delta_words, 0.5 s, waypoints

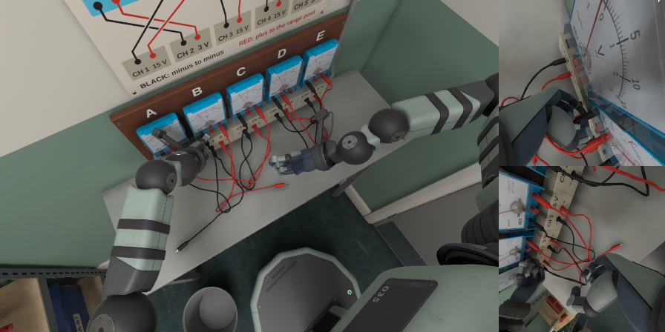R 42 585 245, -99 4 -12, 2 98 20, 11, tips 14 23 91, 14 56 91, 5 36 62, -8 34 55. L -123 623 331, 36 31 88, 33 -92 19, 2, tips 11 -28 90, 16 -48 93, 6 -38 53, -9 -36 46. Base. Camera 762, -1 93 38, 100 1 0

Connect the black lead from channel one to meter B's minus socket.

R left 42 down 18 near 50 tipaway 26 ccw 18 tipleft 1 open 1t499500500i500500500m500500500r500500501 L left 4 up 6 near 22 tipaway 0 open 4t500504500i499495500m500501502r500500500 B500499500
